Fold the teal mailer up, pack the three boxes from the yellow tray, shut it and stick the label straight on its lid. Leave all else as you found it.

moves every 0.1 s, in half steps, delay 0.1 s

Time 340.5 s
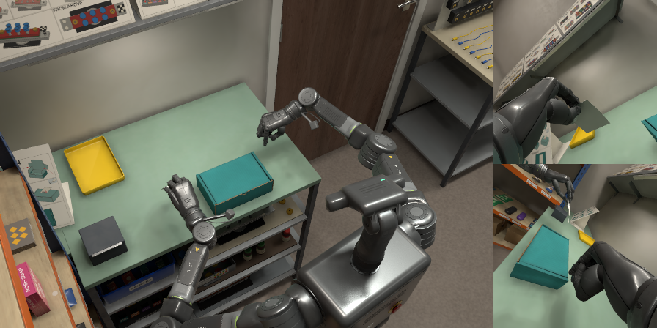C551 R519838544469594489411467469000t521544580i517547624m506543574r490540566l478538559e604799502 L458822491458552575525586455000t516456622i521448626m506446624r489454619l473450609e463828370

L599508565510500505500t505468482m499514492e557542585
R499498498 L600508567510502505500e561536584
L601506568509500506500e565532582
L603506567510500505500m496515491e569526582
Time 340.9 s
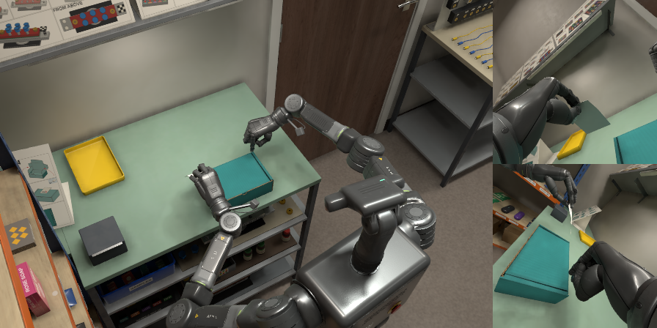C551 R513840542469595489411467469000t521544580i517547624m506543574r490540566l478538559e601799502 L477824504457545578522589461000t516456623i522448626m509447624r489454619l473450609e474835386

L598508563510500505500e570516579
L589518557510502505500e561506570
L575532542508500505500e553506554
L551556517t506468482m501514492e541514523
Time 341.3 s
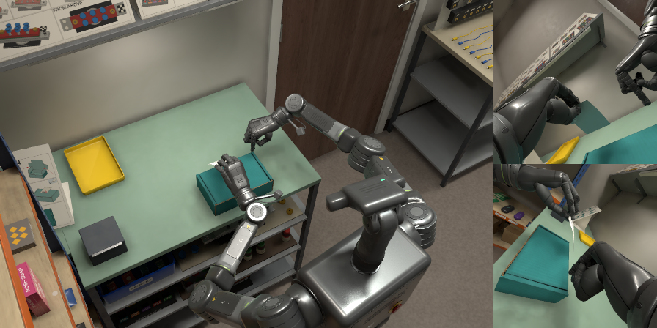C551 R513840542469595489411467469000t521544580i517547624m506543574r490540566l478538559e601799502 L495827516455538581519592466000t515456623i521448626m504447624r489454619l473450609e487837399

L529572493e529522498
L514572477e516522480
L509562473i497526486m504511493
L510554475
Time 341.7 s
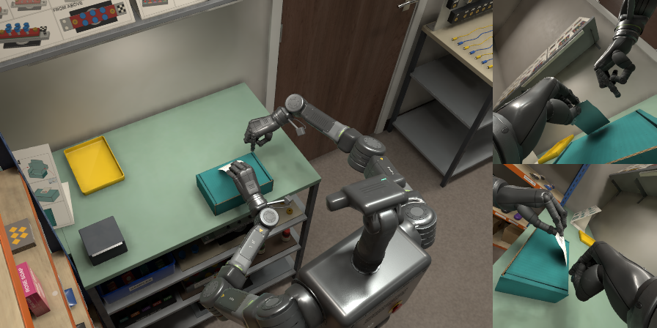C551 R513840542469595489411467469000t521544580i517547624m506543574r490540566l478538559e601799502 L501839516455537581518593468000t516456623i521448626m501448624r489455619l473450609e491841397

L510550479
L507532486t504469482m500513491
L503514493
hold
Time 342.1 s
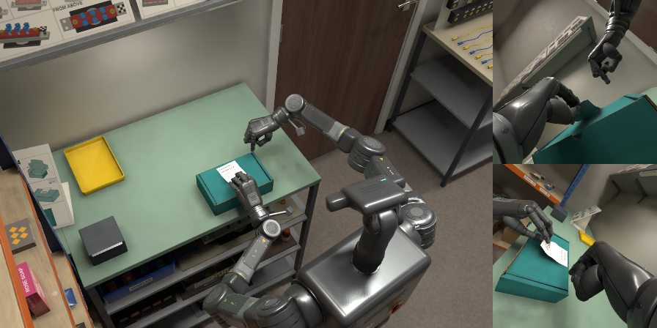C551 R513840542469595489411467470000t521544580i517547624m506543574r490540566l478538559e601799502 L503848513455537581518593468000t517456623i522447626m505447624r489455619l473450609e493844395

hold
hold
hold
hold
L497498495
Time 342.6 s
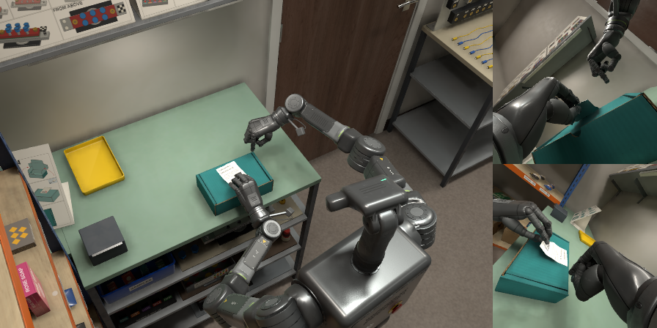C551 R513840542469595489411467469000t521544580i517547624m506543574r490540566l478538559e601799502 L503848513455537581518593467000t517456623i521447626m504447623r489455619l473450609e493844395

hold
L497498495
Lt503470483
hold
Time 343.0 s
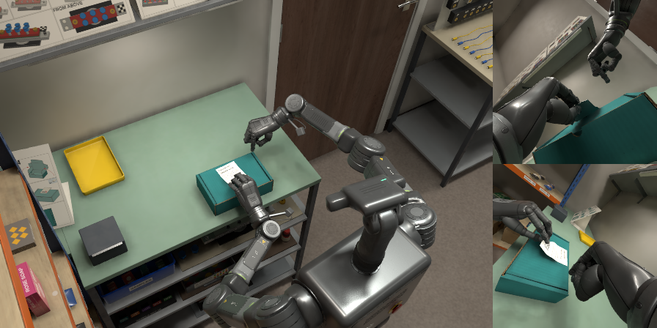C551 R513840542469595489411467469000t521544580i517547624m506543574r490540566l478538559e601799502 L502848512455537581518593467000t517456623i521447626m504447623r489455619l473450609e492844395

hold
R464502473 L501498494500502500500
R427508449 L503498493500504500500
R400510429e446504482 L502498492500506500500
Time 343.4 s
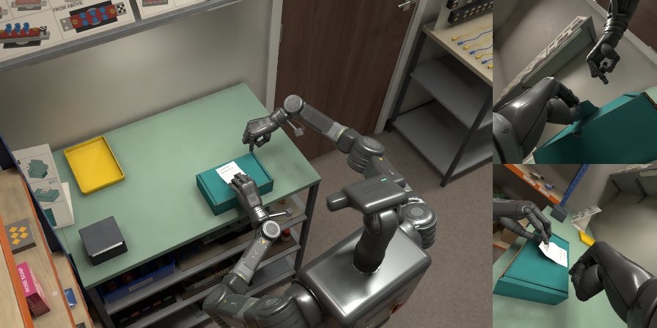C551 R507841538469594489411467469000t521544580i517547624m506543574r490540566l478538559e598800501 L503848512456537581518593467000t517456623i521447626m504447623r489455619l473450609e492844394

R406510435 L499496491500506500500
R438504455 L500498493500506500500
R474504478 L503498493
R500518496
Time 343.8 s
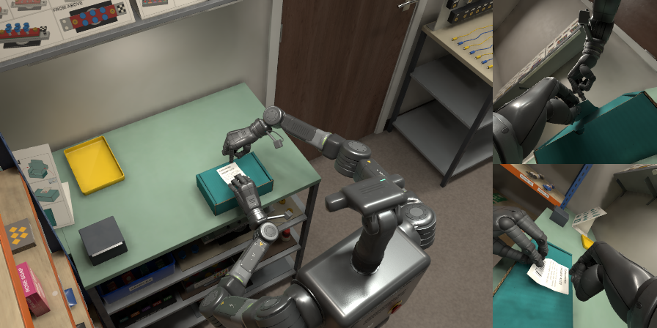C551 R494843529470595489410468469000t521544580i517547624m506543574r490540566l478538559e590801498 L503848511459538583517593466000t517456623i521447626m504447623r489455619l473450609e490843393

R503534498 L502496496500502500500
R502540499 L501498497
R501534497 Lt502470484i497527485
R501518497
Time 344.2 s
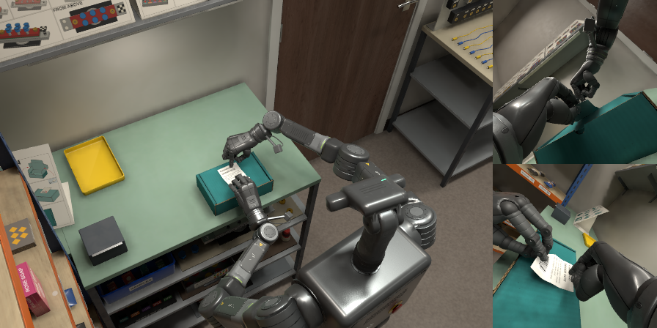C551 R494850530469595489411467470000t521544580i517547624m506543574r490540566l478538559e589804497 L503848511459538583516593466000t516456623i521447626m504447623r489455619l473450609e490843392

L501498497
hold
R501498497
hold
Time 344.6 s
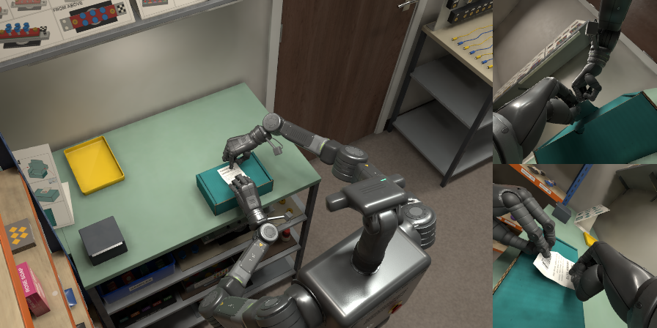C551 R494851529469595489411467469000t521544580i517547624m506543574r490540566l478538559e588804496 L503848511459538583516593466000t516456623i521447626m504447623r489455619l473450609e490843392

R499500498
R499504498
R501504497
hold
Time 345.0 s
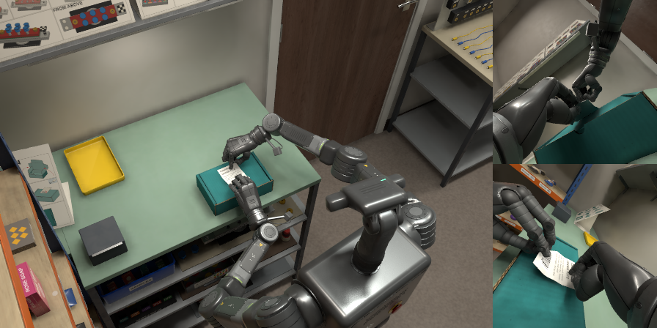C551 R494852530469595489411467469000t521544580i517547624m506543574r490540566l478538559e588804496 L503848511459538583516593466000t516456623i521447626m504447623r489455619l473450609e490843392

hold
hold
R501498497
R501502497
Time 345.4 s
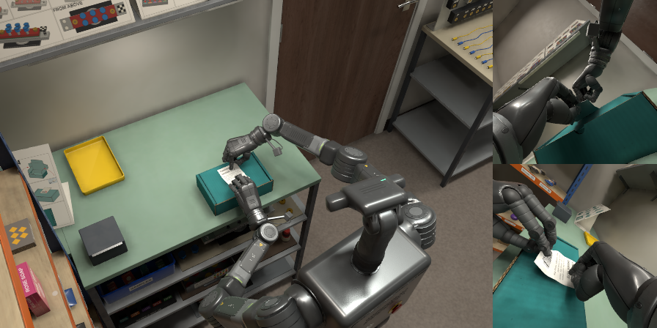C551 R494852530469595489411467469000t521544580i517547624m506543574r490540566l478538559e588805496 L503848511459538583516593466000t516456623i521447626m504447623r489455619l473450609e490843392

R499506498
R499508498
R499508498
R502508499i500502501
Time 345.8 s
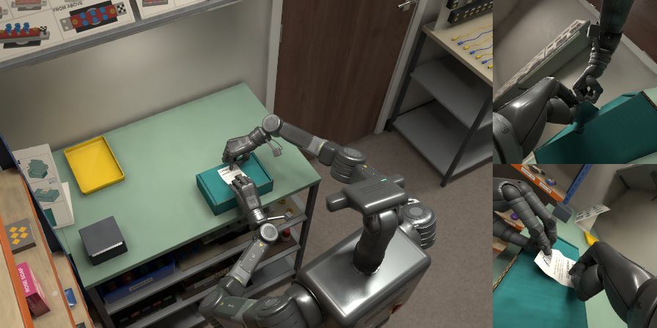C551 R494853530469594489411467469000t521544580i517546624m506543574r490540566l478538559e587805495 L503848511459538583516593466000t516456623i521448626m504447623r489455619l473450609e490843393

hold
Ri499503501
hold
hold
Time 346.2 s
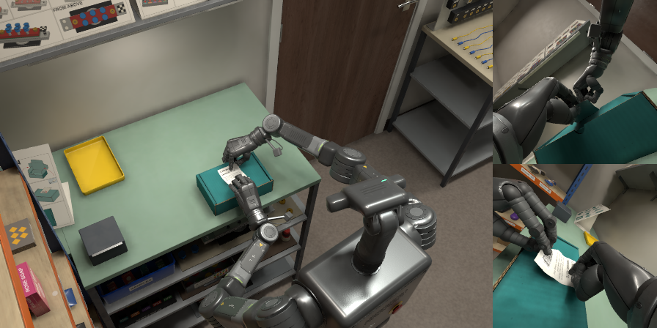C551 R494853530469594489411467469000t521544580i517547624m506543574r490540566l478538559e586805495 L503848511459538583516593466000t516456623i521448626m504447623r489455619l473450609e490843393

Lt500484493i499515494m500507496
R501510497 Lt499500500i500501500m500501500
Ri499503501 Lt500501500i499499500m500499500r500499500l500499500
Lt500501500i498498500m500498500r500498500l500498500
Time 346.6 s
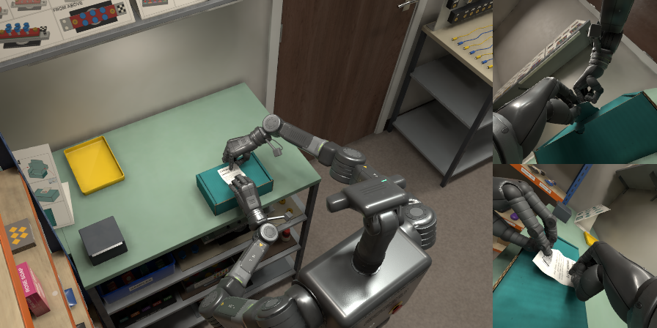C551 R494853530469594489411467470000t521544580i517547624m506543574r490540566l478538559e587805495 L503848511459538583516593466000t516458623i522447626m504446624r489454619l473449609e490843393

Lt500502499i499498499m500498499r500497500l500497500
Lt500502500i500497500m500497500r500496500l500496500
Lt500507501i500493500m500494501r500491501l500493500
Lt499509501i500494500m500495501r499490502l500491500
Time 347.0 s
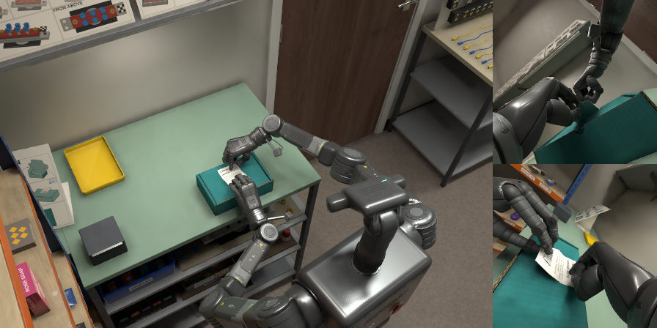C551 R494853530469594489411467470000t521544580i517547624m506543574r490540566l478538559e587805495 L503848511459538583516593466003t516461623i521443626m504443624r489450619l473445609e490843393

Ri499504501 Lt499510501m500497501r499490502
Lt499508501l500495500
L501498494m500500501r500496501
R499508498 L506498484
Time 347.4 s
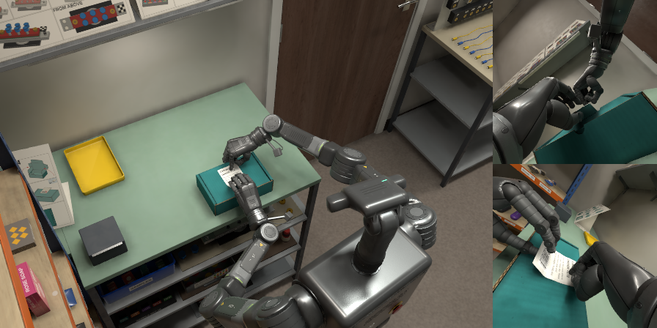C551 R494853530469594489411467470000t521544580i517547624m506543574r490540566l478538559e587805495 L504848511460538583516593466017t515471625i521439626m504439625r488440621l473437609e490843392

Ri499505502 L512498471
L520496461t499498500
L524494456t500496500e495508474
R501510497i499504501 L526492455
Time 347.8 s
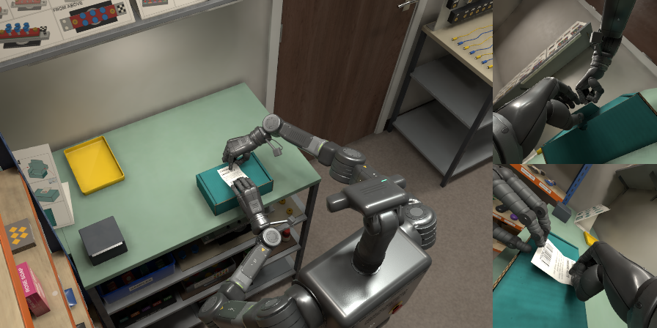C551 R494853530469594489411467470000t521544580i517548625m506543574r490540566l478538559e586805495 L507847504459538583516593466016t515470625i521439626m504440625r488439622l473437609e489845388

Ri499503501 L518494465
L509496480t500498500
hold
hold
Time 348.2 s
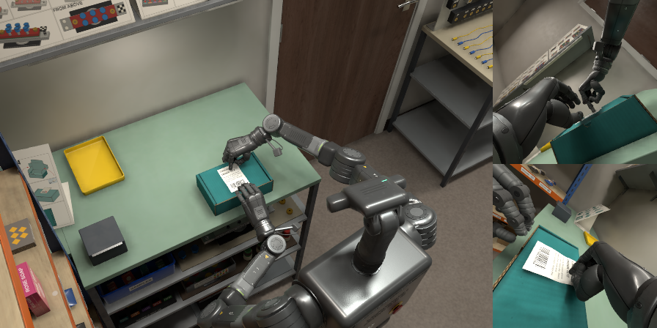C551 R494853530469594489411467470000t521544580i517548625m506543574r490540566l478538559e586805495 L509847500459538583516593466013t515467625i521439626m504440625r488439622l473437609e489846385

hold
hold
hold
L500500500
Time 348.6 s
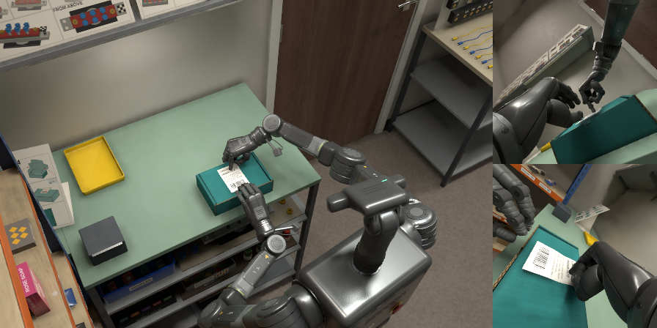C551 R494853530469594489411467470000t521544580i517548625m506543574r490540566l478538559e586805495 L509847500459538583516593466013t515467625i521439626m504440625r488439622l473437609e489846385

hold
hold
hold
L493484512488498493500t500493500i500506500m500505500r500505500l500505500
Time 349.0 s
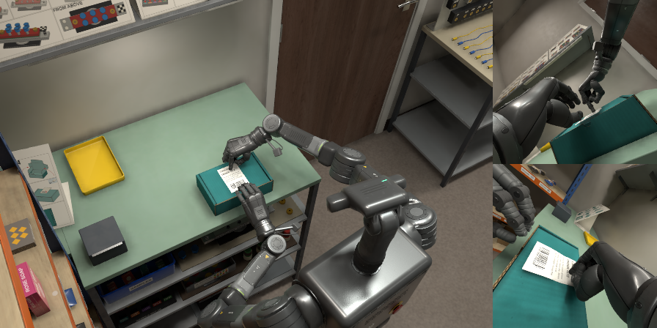C551 R494853530469594489411467470000t521544580i517548625m506543574r490540566l478538559e586805495 L509847500459538583516593466013t515467625i521439626m504440625r488439622l473437609e489846385

L486470523475496487500
L482462531468496483500i500506500m500505500r500505500
L483468532466498481500t500494500i500507500m500505500r500505500l500505500
L481474536466498481500m500505500r500505500l500505500e491472546
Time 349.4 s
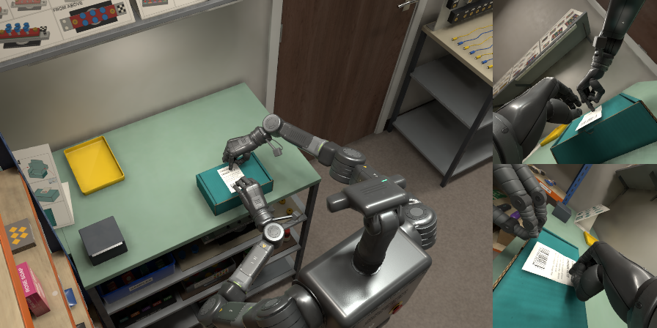C551 R494853530469594489411467470000t521544580i517548625m506543574r490540566l478538559e586805495 L507842505462556574526583450000t515460625i521445626m504445626r488444622l473442609e489844390

L480484539466498481500t501488496i499507498m500503499r500505500l500505500e491466553
Ri500502501 L475496542465496482500t502479491i498512495m500505497
L474510545466496481500t502484493i499509496m500504498
L475534542471498485500t503484493i499509496
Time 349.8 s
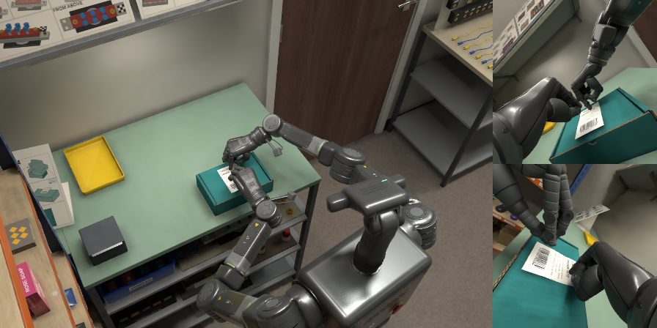C551 R494853530469594489411467470000t521544580i517548625m506543574r490540566l478538559e586804495 L503842513469575558536566434000t513456624i521450625m504449624r488449622l472447609e488837400

L479552535481498489500t502491497i500504498m501501500
Ri499501500 L484550520490498495500t501498499i500499500m501499500
L493530507496500498500t501498499i501499500
Ri499500500 L497514499
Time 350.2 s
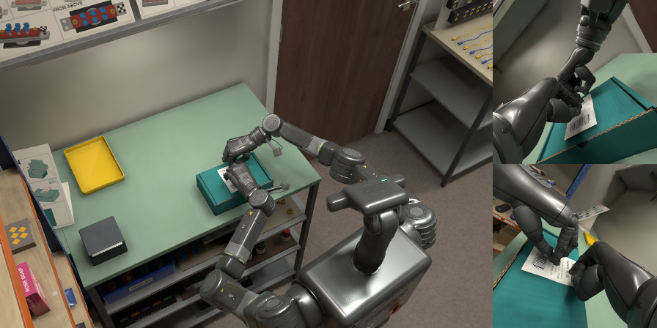C551 R494853530468594489411467470000t521544580i517548624m506543574r490540566l478538559e586805495 L500851518472582550540558428000t513458624i521450625m504449625r488449622l472447609e490836404

Ri499501501
Lm500501500
hold
R501508497i499502501
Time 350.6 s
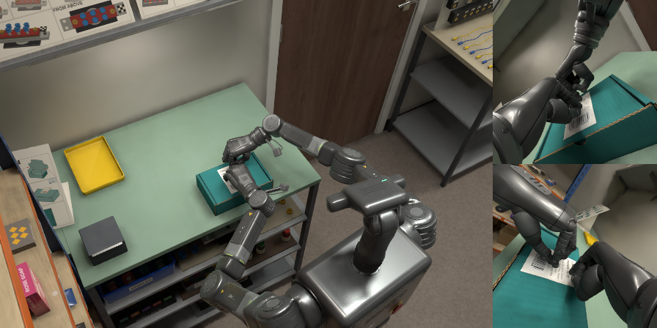C551 R494853530469594489411467470000t521544580i517547624m506543574r490540566l478538559e586805495 L500852518472582550539557428000t513458624i522450625m504449625r488449622l472447609e490837403

Ri499503501 Lt501497499
Li500498500
R501510497 L500502500
hold
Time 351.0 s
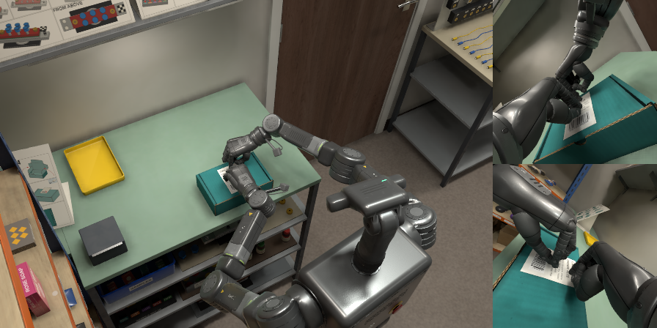C551 R494853530469594489411467470000t521544580i517548625m506543574r490540566l478538559e586804495 L500852518472582550539558428000t513458624i522450625m504449625r488449622l472447609e490837404

L500502500i501499500
L501502494t501490496i500503498m500502499
L504504488t501496498i501500500m500501500
L508506483t501495498
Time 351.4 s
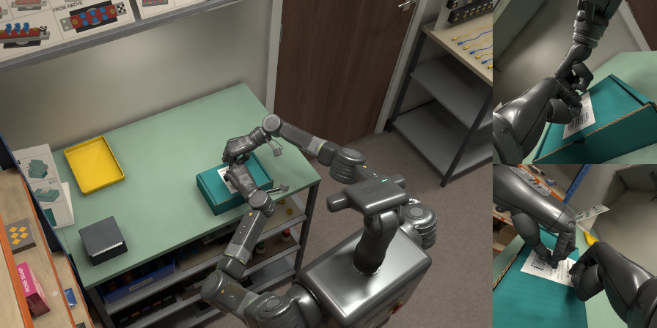C551 R494853530469594489411467470000t521544580i517548625m506543574r490540566l478538559e586804495 L500852517472582550539558428000t513457623i522450625m504449625r488449622l472447609e491837403

L507506481t500498499i500498500
L508508483t500497498i500499499
L507510481t502481491i499508496m500506497
L509512480t505468480i498516490m501510494
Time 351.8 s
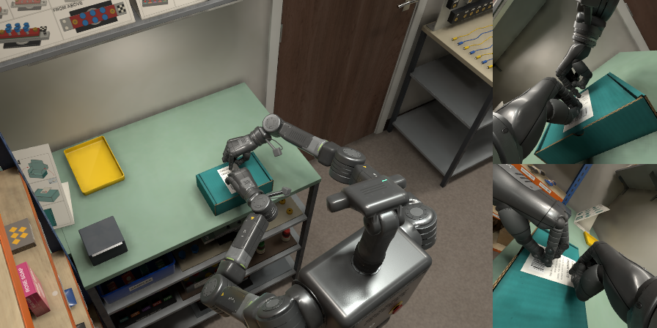C551 R494853530469594489411467470000t521544580i517548625m506543574r490540566l478538559e586804495 L502853514472582551539558429000t513455622i523450625m504448625r488449622l472447609e491839401

L507510481t506465477i498518489m501511494
L506506487t505472485i499514492m501510495r500504500l500502500
Lt506477490i502513494m499510495l500504500
L502504496t507483494i504510496m499510495
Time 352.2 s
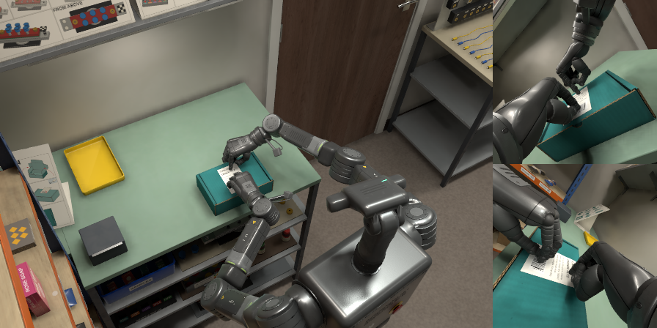C551 R494853530469594489411467470000t521544580i517548625m506543574r490540566l478538559e586804495 L503854512472582551539558429000t509449620i518450624m505444627r488452622l472449609e491840399

Lt507488496i503508497m499509495
Lt503495499i497502500m500508496r500502499
R501504497 L499502498t502501501i497499501m500507497r500501499
R501490497 L496488500t503501501m501506497
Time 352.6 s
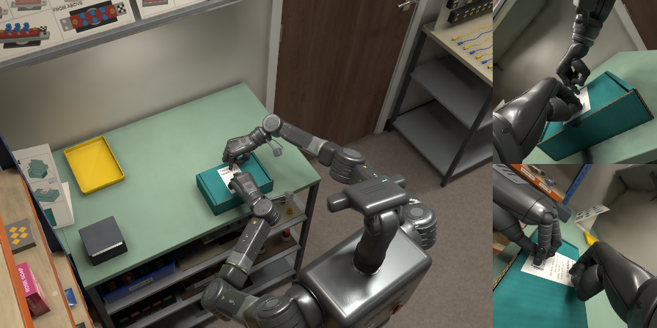C551 R494853530469594489411467470000t521544580i517548625m506543574r490540566l478538559e586804495 L504854512472582551539558429000t512448621i522452624m503444627r488454621l472451609e491840399

R507468503 L489466498t503502501i500499500m501505498r500499500l500499500
R525436513 L474436486t502511502i501491502m500497499r499490502l499493501
R545414521i500498500 L457416470t502525503i501480502m500490500r499476503l498480501e453474490
R562412527 L445412462t502531502i501475502m500479501r499475501l499478501e441470483
